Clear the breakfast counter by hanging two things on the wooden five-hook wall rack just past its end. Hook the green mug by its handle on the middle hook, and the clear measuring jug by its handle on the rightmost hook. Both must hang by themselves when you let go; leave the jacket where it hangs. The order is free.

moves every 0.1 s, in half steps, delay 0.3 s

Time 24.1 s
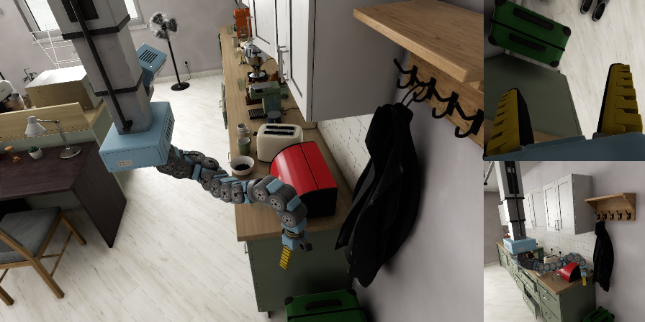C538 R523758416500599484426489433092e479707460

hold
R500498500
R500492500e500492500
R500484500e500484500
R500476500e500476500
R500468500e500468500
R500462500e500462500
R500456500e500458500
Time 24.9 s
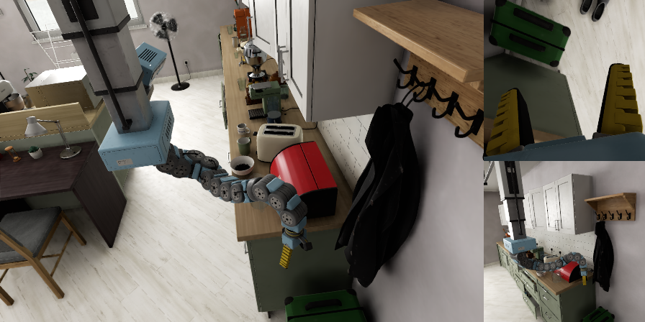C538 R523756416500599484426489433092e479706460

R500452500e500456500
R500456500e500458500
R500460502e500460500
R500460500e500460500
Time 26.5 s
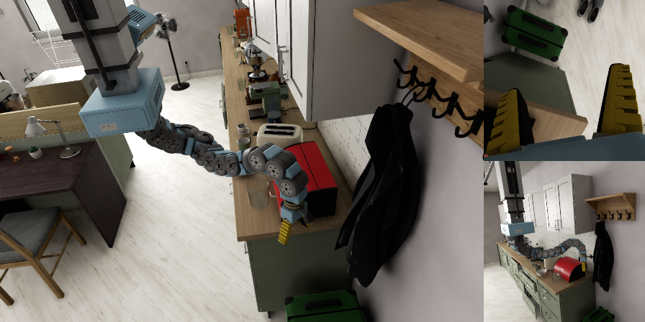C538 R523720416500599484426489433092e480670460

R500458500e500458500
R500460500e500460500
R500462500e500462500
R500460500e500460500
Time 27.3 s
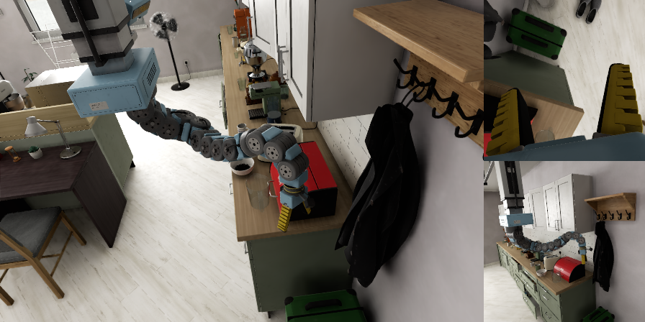C538 R523702416499599484426489433092e480652460

R500460500e500460500
R500458500e500460500
R500462500e500462500
R500468502e500464500
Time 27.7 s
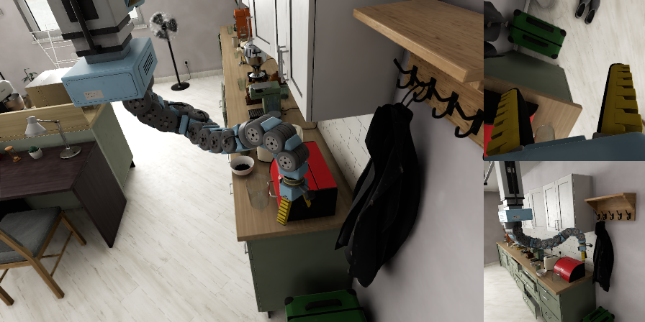C538 R523694416499599484426489433092e480643460

R500474500e498468502
R500482500e498478502
R500490500
hold
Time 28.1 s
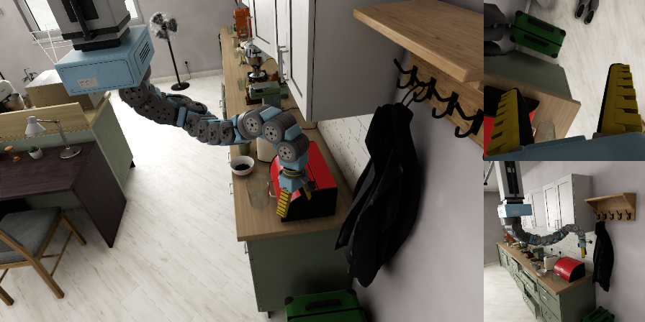C538 R523685416499599485426489433092e480635460

hold
R505506507507494497500
R511514516517486493500e489504476
R514522522526482487500e480510459
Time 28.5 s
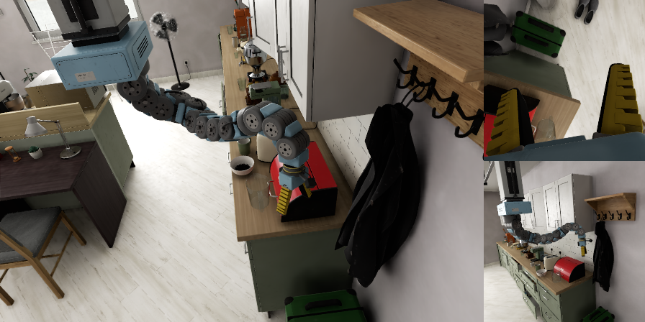C538 R523683416499599484426489433092e480632460

R517530525531478484500e476518450
R518532529533476483500e473526446
R514532532535478481500e474528448
R512534538537478479500e477524464
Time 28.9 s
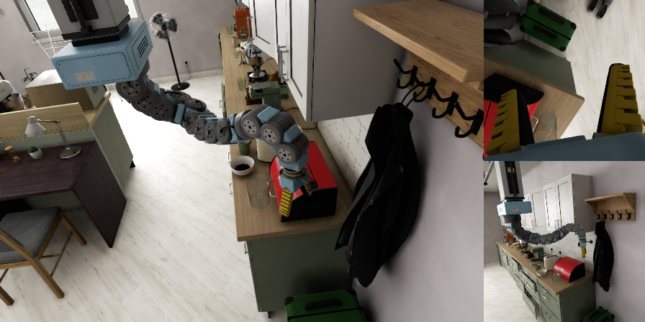C538 R525686419506600496432501427092e477633455

R508534543537478479500e479524474
R505534548534478477500
R506534550532478475500
R506532554529478472500
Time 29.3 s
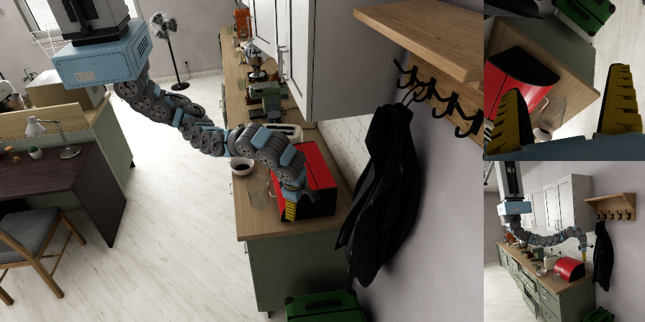C538 R528694427517596523448529420092e472639446

R504532554526478468500
R500530551524478465500
R498526551521480461500
R492522544516486466500
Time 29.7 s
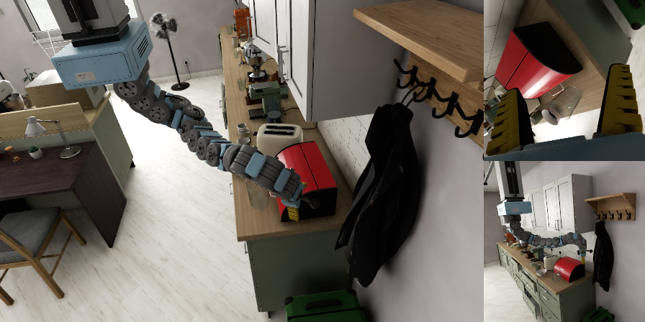C538 R530702438527583549469556423092e468647442

R486518535511492473500e453546501
R486514535510494476500e448550496
R483514538510494478500e447552492
R481512536509496482500e443548491
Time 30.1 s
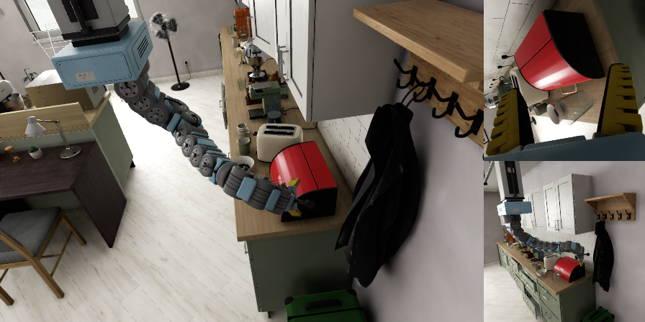C538 R529708449539565565497571430092e460658442

R476512533509498486500
R475512538509498486500
R477512537509500484500
R471512540509500484500
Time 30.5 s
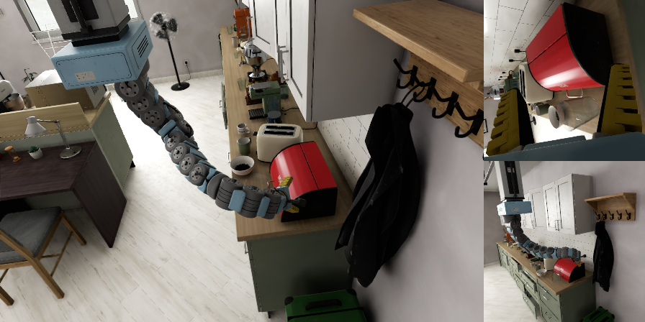C538 R526711457545554571512575435092e448668441

R464512554509500484500
R455512564509502484500
R454512566505504483500
R457510572502506481500
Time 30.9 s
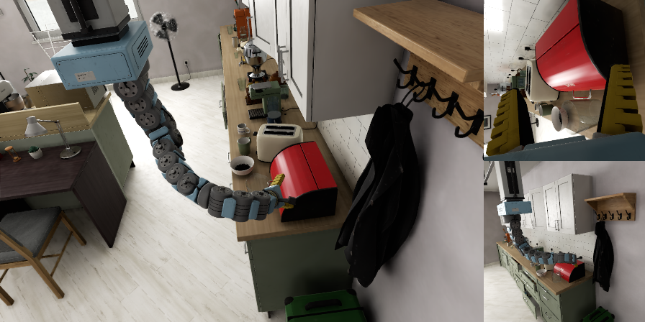C538 R520713465550545574521577440092e435677439

R458508579500508482500
R460508585496508480500e426526531
R463510593491510477500e432528540
R465510601489510474500e440528546
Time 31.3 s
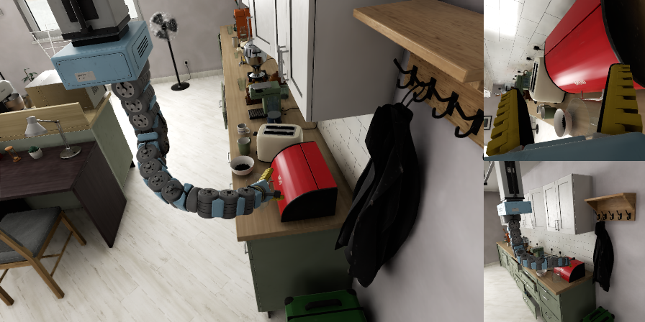C538 R510716481557535574530576442092e418685441

R465510603487510474500e446526549
R465512603487510474500
R463512601487508474500
R460512596488506478500
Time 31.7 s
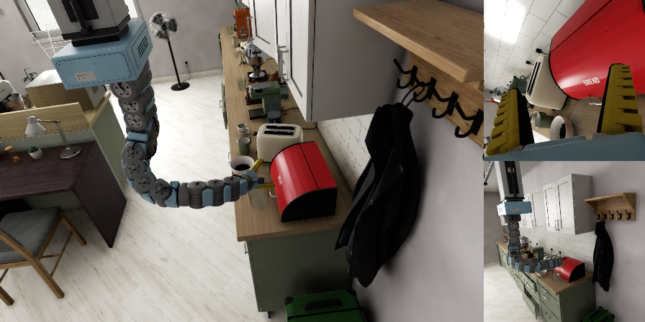C538 R502718502567530568537567435092e403690449

R459514592488504480500
R463514583489502484500
R465516572489500488500
R468514567492500489500e512518518
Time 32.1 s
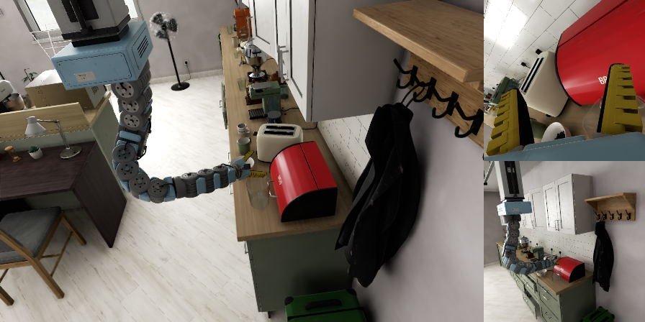C538 R494721524575524561543553427092e395695459

R466518568493500493500e507526525
R466520568491500496500e508530531
R469520569491500496500e505536538
R469524573489500496500e497542549
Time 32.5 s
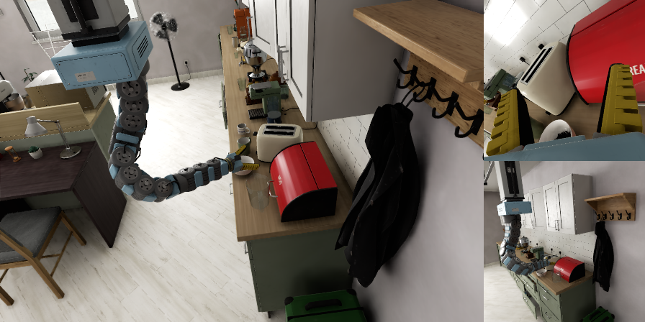C538 R486725541578520559548542423092e396699464

R470526577487498496500e491542561
R471528581487498498500e489538569
R470534587486498503500e496534574
R471540589483498505500e510526573
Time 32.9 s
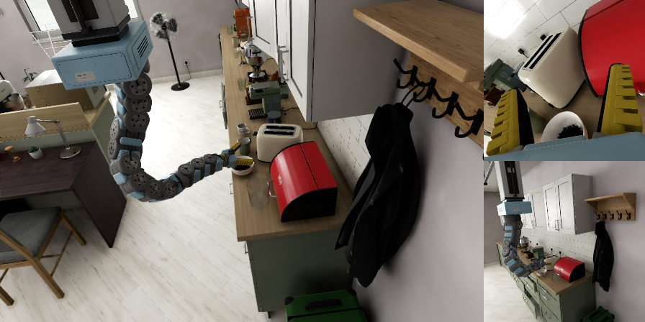C538 R479730556579522558549535420092e396708473

R470542596481496506500e525518575
R470542599479498508500e531512584
R469540602478498510500e529508594
R469538602476498513500e525504607
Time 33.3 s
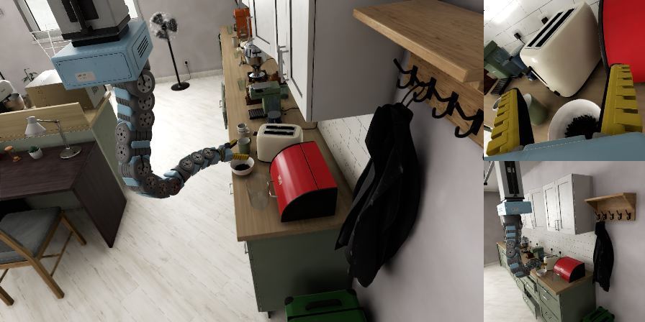C538 R473737576578528557550526418092e394716490

R469540600472500516500e518498613
R469538600472502516500e512494624
R470538596472502516500e506488625
R474538585472500516500e503484618
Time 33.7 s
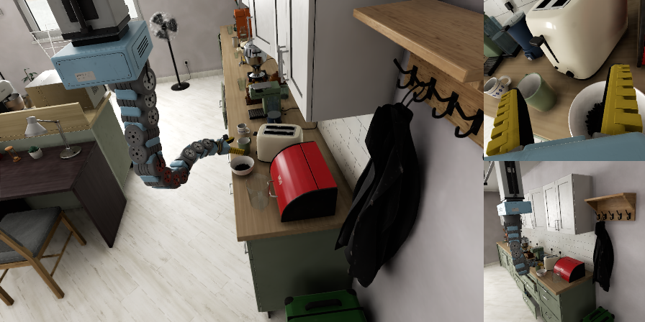C538 R466747598575542552550516415092e399718510

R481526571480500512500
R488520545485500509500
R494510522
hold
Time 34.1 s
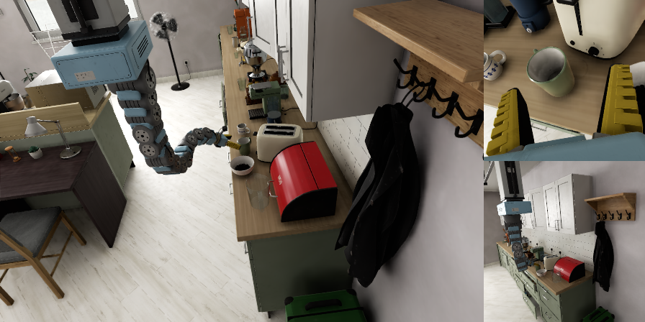C538 R460755620570559541549504413092e400716537

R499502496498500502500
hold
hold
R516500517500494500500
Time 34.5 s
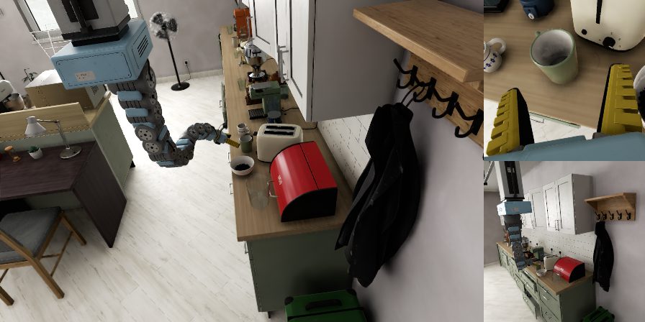C538 R458758626567564537549500413092e401715546

R530500539500486500500
R543500553502482500500
R545506554502482500500
R546520548500488500500
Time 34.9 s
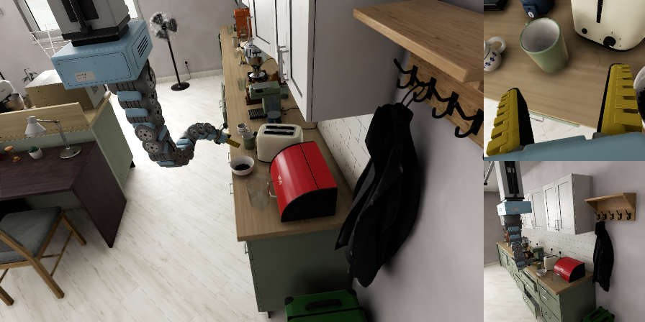C538 R459758627566565538550499413092e402714547

R537540535500494502500
R534544528
R531540523
R528534519
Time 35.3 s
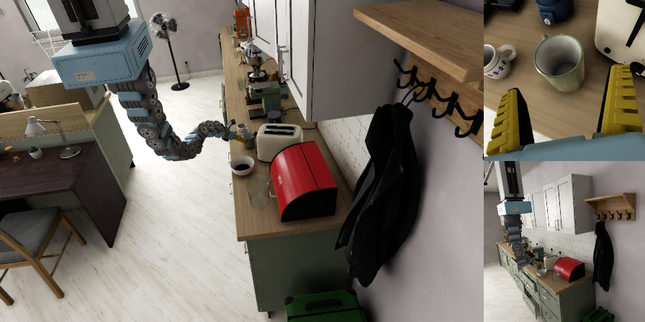C538 R469761638562564545559499420092e411712555

R525526522
R521524516
R518518517
R512512508
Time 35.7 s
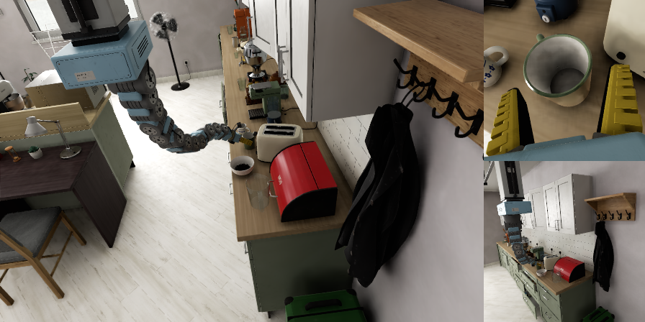C538 R476770644561564546560500420092e416711564

R502506502
hold
hold
hold
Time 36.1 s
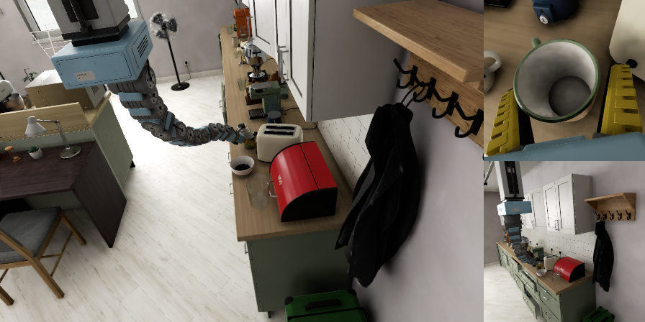C538 R480775647561564546560500420092e419709570

hold
R501500506
R504502509
R504502509
R503504504500500500460
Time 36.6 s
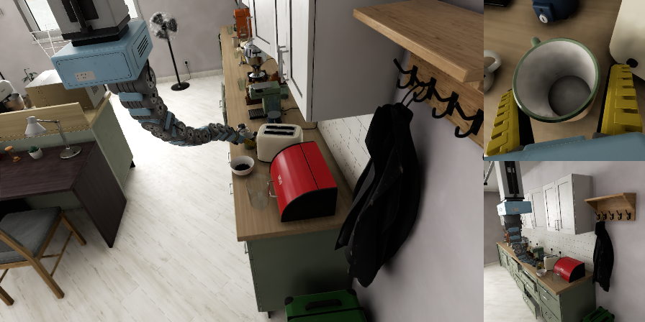C538 R480775647561564546561500420092e419708570

R500504500500500500460
R500502500500500500460
R500500500500500500460
R502500500498500500490
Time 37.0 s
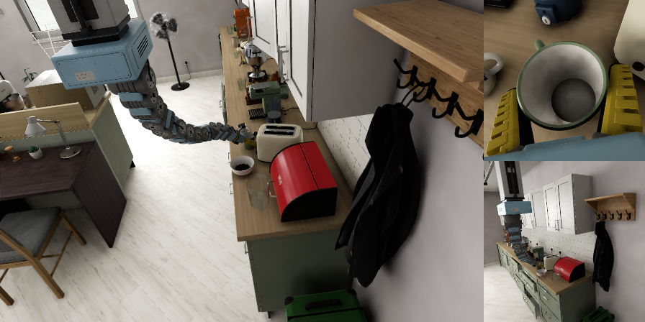C538 R481775649561564547561500420092e419707573

R500500500500500500490
R500496500500500500490
R502472500
R500444502500502500500
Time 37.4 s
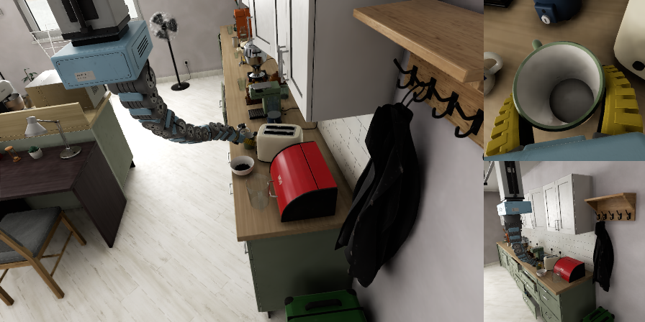C538 R481775649561565546561500420074e419707573

R492428502506504497500
R482416503513506493500
R475406499519508492500e467510466
R471396498523512491500
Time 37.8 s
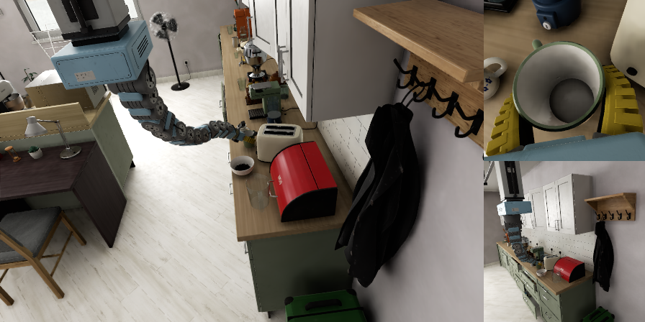C538 R481769648561565546560500420074e419707570

R477394484525516493500
R483392477526518495500
R495396464524520499500
R506400456523522504500
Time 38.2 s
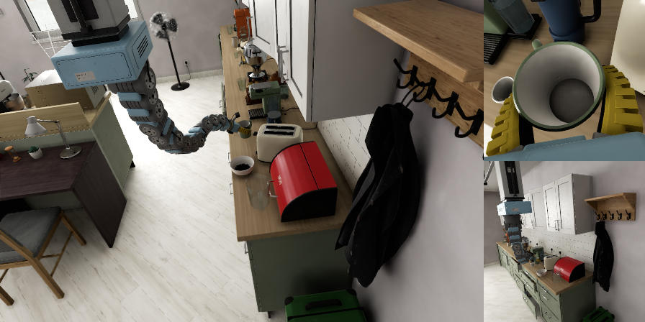C538 R476749648566557549555507417074e413709562

R520404447520522508500e496482480
R534412443517522513500e506476487
R550416445518520519500e525470493
R564420453521518524500e541464500
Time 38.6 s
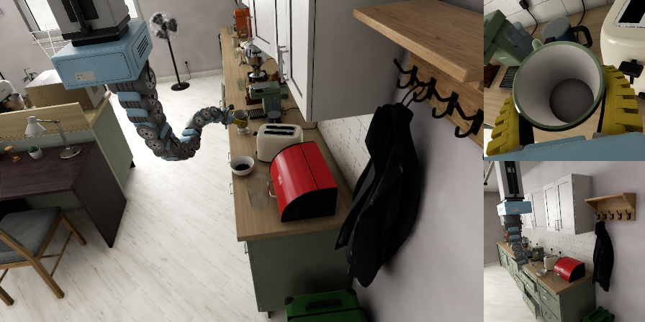C538 R474726640573548549543523413074e410707555

R574428463523516526500e551462508
R577434477527512525500e552464514
R566450485525510522500
R547464491519508515500
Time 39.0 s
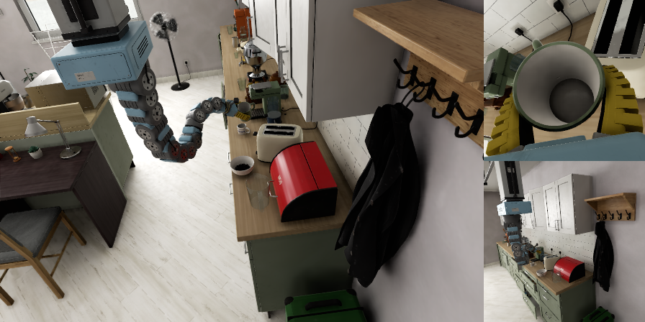C538 R483708627572553545526540412074e414700552

R524480497511504506500
R508492500
hold
hold
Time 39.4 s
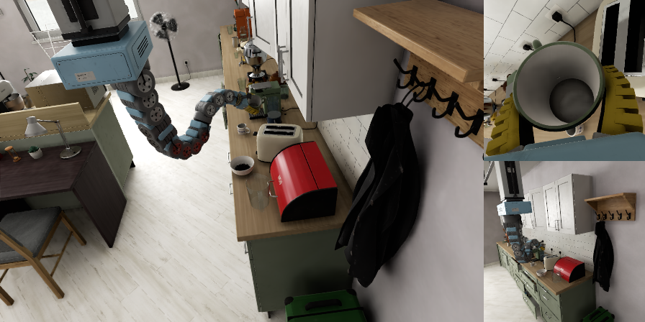C538 R497698623567556550511558419074e424694555

B498500500
B490500500
B479500500
B468500500
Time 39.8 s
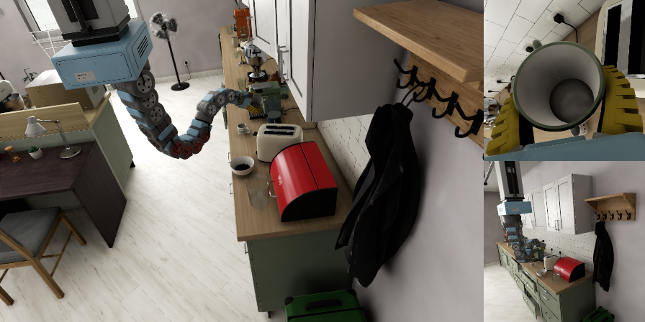C538 R498697623566555550511560420074e425694555

B459500500
B451500500
B444500500
B439500500
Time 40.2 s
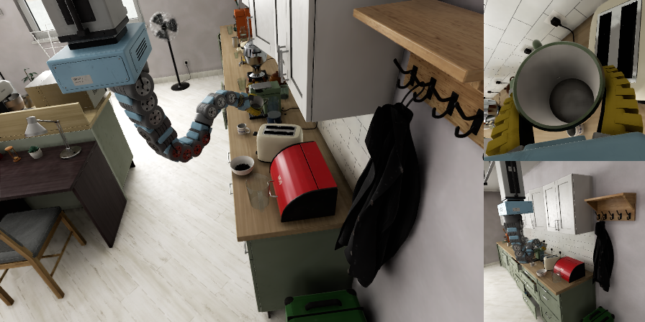C538 R499697615567555550511560420074e425694547

B436501500
B435501500
B436500500
B438500500
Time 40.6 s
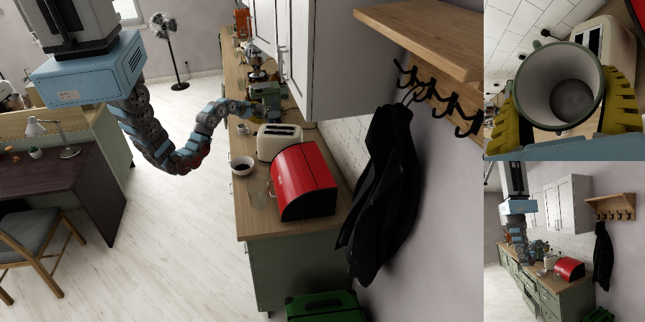C538 R501697591567555550511560420074e428694522

B442500500
B448500500
B455500500
B464500500
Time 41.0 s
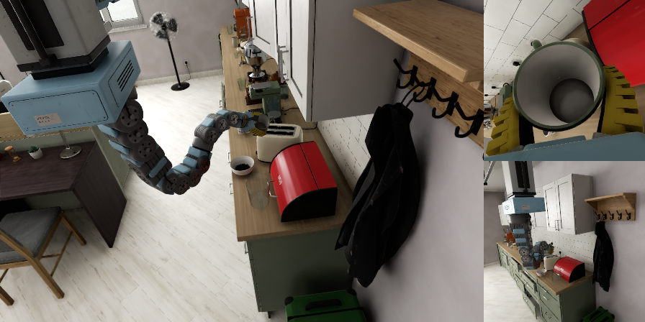C538 R503697562566555550511560420074e430694494

B474500500
B484500500
hold
hold
